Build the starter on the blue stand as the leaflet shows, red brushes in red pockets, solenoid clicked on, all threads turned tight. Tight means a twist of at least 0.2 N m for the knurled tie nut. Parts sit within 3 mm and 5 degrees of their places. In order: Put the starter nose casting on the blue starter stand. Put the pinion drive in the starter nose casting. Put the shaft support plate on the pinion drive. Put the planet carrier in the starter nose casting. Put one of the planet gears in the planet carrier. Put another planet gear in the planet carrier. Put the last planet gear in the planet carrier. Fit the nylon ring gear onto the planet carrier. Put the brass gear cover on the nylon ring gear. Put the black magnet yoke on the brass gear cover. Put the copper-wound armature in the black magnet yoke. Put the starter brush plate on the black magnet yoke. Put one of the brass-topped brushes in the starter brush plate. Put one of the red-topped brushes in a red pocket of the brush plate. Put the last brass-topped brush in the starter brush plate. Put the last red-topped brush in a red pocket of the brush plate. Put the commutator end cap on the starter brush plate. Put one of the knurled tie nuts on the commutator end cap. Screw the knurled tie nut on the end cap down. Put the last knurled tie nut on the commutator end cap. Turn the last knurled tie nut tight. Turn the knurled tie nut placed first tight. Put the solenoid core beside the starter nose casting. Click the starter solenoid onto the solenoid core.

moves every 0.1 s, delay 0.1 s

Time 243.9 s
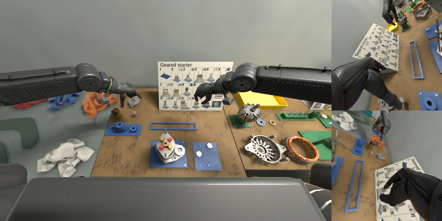C556 R538599330500600500419500559007t512526604i513553605m506537562r491534555l482533550e615536274 L457600333500600500416500445059t512510603i513414605m505464563r492466556l482467550e379540277 E500556

L485532536500512500500
L484535540501513500500
L483537541501513500500
L483538542501513500500
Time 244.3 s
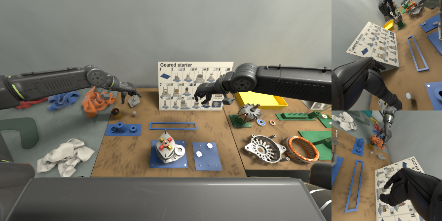C556 R538599330500600500419500559007t512526604i513553605m506537562r491534555l482533550e615536274 L453611345500600499410500457059t512510603i513414605m505464563r492466556l482467550e383546284 E500556

L483538542501514500500
L483537543501514501500
L484537541501513501500
L485537537501512501500
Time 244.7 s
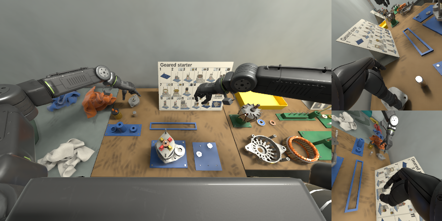C556 R538599330500600500419500559007t512526604i513553605m506537562r491534555l482533550e615536274 L447624360500600499404500473059t512510603i513414605m505464563r492466556l482467550e393557293 E500556

L489533526501509500500
L494526515
L497517506
L499509501
